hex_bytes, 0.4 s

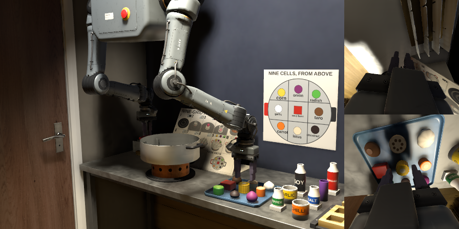R 276 472 1461, 0 100 0, 78 0 -63, 54. L -142 397 1986, 0 100 0, 93 0 37, 18. Base. Camera 540, 0 15 99, 100 3 0

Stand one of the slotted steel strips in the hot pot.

8008008008008008006CD9F88D69447FB80046FCF8800800800
